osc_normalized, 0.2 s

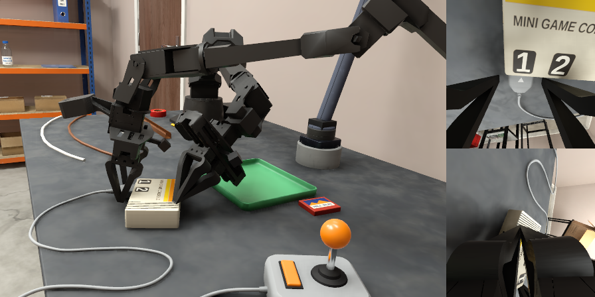R 402 119 38, 74 16 -65, 63 12 76, 0. L 457 15 19, 19 -7 -98, 41 91 1, 58. Camera 597 569 259, -49 -82 -28, -86 50 5

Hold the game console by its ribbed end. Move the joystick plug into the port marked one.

[0.000, 0.000, 0.000, -0.003, 0.009, 0.000, 1.00, -0.002, 0.005, 0.014, 0.009, 0.005, 0.003, -0.75]
